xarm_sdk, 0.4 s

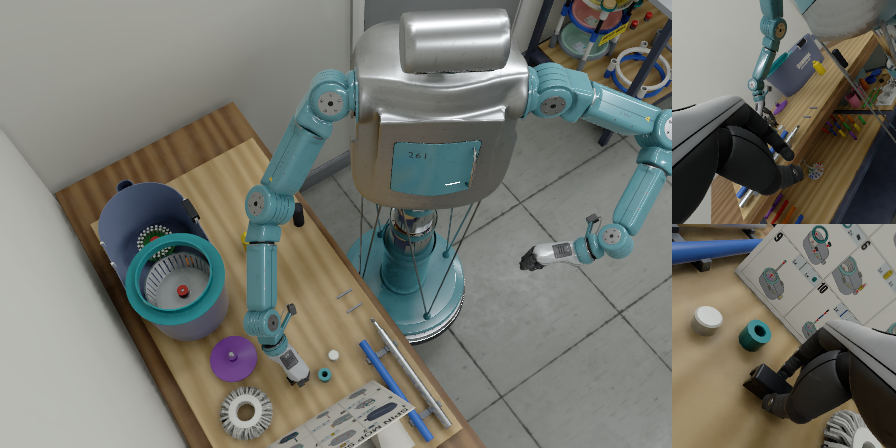R 514 -342 36, 0 0 -100, 80 60 0, 8, tips 15 29 124, 16 60 126, 6 44 70. L 300 241 208, 1 -34 -94, -7 94 -34, 2, tips 15 -34 124, 16 -59 125, 6 -44 74. Base. Camera 979 -224 1775, -46 -1 -89, 2 100 -2
right.set_servo_cartesian([513.6, -341.8, 35.6, -179.7, 0.1, 126.8])
right.set_gripper_position(73)
right.move_thumb(15.1, 28.8, 124.5)
right.move_index(15.6, 60.1, 125.9)
right.move_middle(6.3, 44.0, 69.9)
left.set_servo_cartesian([299.7, 241.2, 208.0, -160.4, -0.6, -175.9])
left.set_gripper_position(18)
left.move_thumb(15.0, -34.3, 124.3)
left.move_index(15.7, -58.9, 125.3)
left.move_middle(6.2, -43.7, 74.1)
base.move(0.0, 0.0, 0.0)

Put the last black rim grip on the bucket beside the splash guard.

right.set_servo_cartesian([512.8, -342.3, 54.6, -179.7, 0.1, 126.3])
right.set_gripper_position(0)
right.move_thumb(16.4, 45.5, 119.6)
right.move_index(18.0, 44.0, 120.1)
right.move_middle(6.3, 44.1, 65.7)
left.set_gripper_position(21)
left.move_thumb(15.3, -34.7, 124.2)
left.move_index(15.5, -59.3, 125.4)
left.move_middle(6.2, -43.6, 73.7)
